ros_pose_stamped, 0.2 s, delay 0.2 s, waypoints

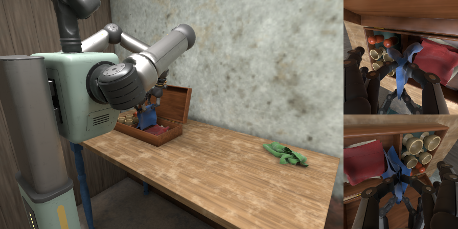R 467 185 151, 35 41 -84, -16 91 38, 0, tips 0 -11 144, 23 78 145, 0 6 144, -23 77 145. L 566 187 153, -2 41 -91, 0 -91 -41, 0, tips 0 10 143, 23 -78 145, 0 -6 145, -23 -78 145. Base. Camera -286 -742 520, 70 63 -32, 66 -75 -2
right_pose: {position: {x: 0.4669, y: 0.1854, z: 0.1507}, orientation: {x: -0.042, y: 0.959, z: 0.206, w: 0.192}}
right_gripper: {position: 0.0000}
right_thumb: {thumb_x: 0.0000, thumb_y: -0.0114, thumb_z: 0.1441}
right_index: {index_x: 0.0230, index_y: 0.0776, index_z: 0.1454}
right_middle: {middle_x: 0.0000, middle_y: 0.0059, middle_z: 0.1443}
right_ring: {ring_x: -0.0230, ring_y: 0.0775, ring_z: 0.1449}
left_pose: {position: {x: 0.5664, y: 0.1873, z: 0.1530}, orientation: {x: -0.978, y: -0.002, z: 0.008, w: 0.208}}
left_gripper: {position: 0.0000}
left_thumb: {thumb_x: 0.0000, thumb_y: 0.0103, thumb_z: 0.1434}
left_index: {index_x: 0.0230, index_y: -0.0776, index_z: 0.1450}
left_middle: {middle_x: 0.0000, middle_y: -0.0063, middle_z: 0.1446}
left_ring: {ring_x: -0.0230, ring_y: -0.0778, ring_z: 0.1452}
base: {forward: 0.0000, left: 0.0000, turn_left: 0.000}

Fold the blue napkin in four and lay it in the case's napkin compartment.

right_pose: {position: {x: 0.4665, y: 0.1599, z: 0.1398}, orientation: {x: -0.039, y: 0.964, z: 0.181, w: 0.191}}
right_thumb: {thumb_x: 0.0000, thumb_y: 0.0074, thumb_z: 0.1347}
right_index: {index_x: 0.0230, index_y: 0.0775, index_z: 0.1455}
right_middle: {middle_x: 0.0000, middle_y: -0.0192, middle_z: 0.1293}
right_ring: {ring_x: -0.0230, ring_y: 0.0776, ring_z: 0.1448}
left_pose: {position: {x: 0.5665, y: 0.1623, z: 0.1427}, orientation: {x: -0.983, y: -0.001, z: 0.009, w: 0.186}}
left_thumb: {thumb_x: 0.0000, thumb_y: -0.0066, thumb_z: 0.1354}
left_index: {index_x: 0.0230, index_y: -0.0786, index_z: 0.1452}
left_middle: {middle_x: 0.0000, middle_y: 0.0187, middle_z: 0.1295}
left_ring: {ring_x: -0.0230, ring_y: -0.0778, ring_z: 0.1445}
base: {forward: 0.0000, left: 0.0004, turn_left: 0.000}
